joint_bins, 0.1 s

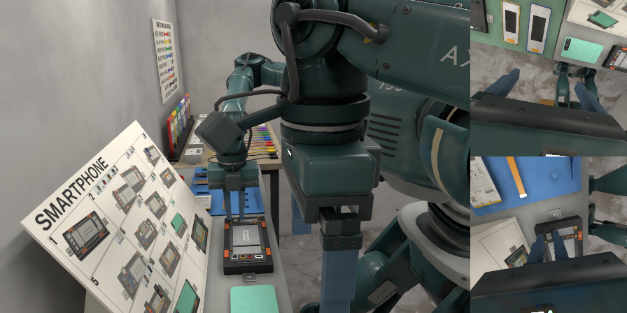R joints 99 33 -109 116 -89 73 -9, 379 -93 863, 0 2 -100, -100 -1 0, 18. L joints 140 79 -112 129 114 -105 51, 301 315 1051, 0 0 -100, 0 -100 0, 110. Torso joints 344. Base. Camera 368 562 1248, 1 -94 -35, -100 1 -5

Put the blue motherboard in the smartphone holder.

131 133 130 131 131 130 142 135 128 128 128 128 128 128 128 255 128 128 128 128
